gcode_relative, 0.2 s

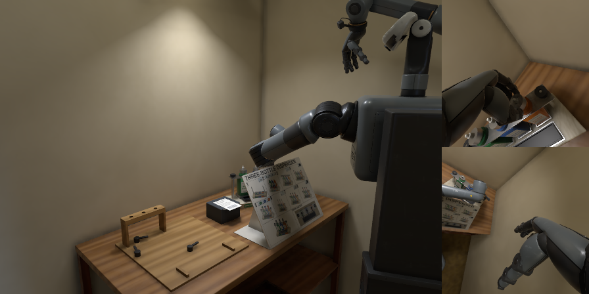R 384 118 691, -6 -39 -92, 89 39 -23, 96, tips 17 -13 122, 29 106 123, 6 107 125, -18 107 121. L 616 483 186, -1 2 -100, -79 -61 -1, 26, tips 15 -27 123, 26 -72 125, 6 -67 124, -13 -41 58. Base. Camera -967 269 653, 93 28 -23, 29 -96 -1

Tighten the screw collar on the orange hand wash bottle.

T1 G91 G1 X0.3 Y-0.9 Z0.5
T2 G91 G1 X0.0 Y-0.5 Z-1.3 A0.0 B0.3 C-20.8 S11.6
T2 M100 (ring) -0.1 -0.9 -0.8
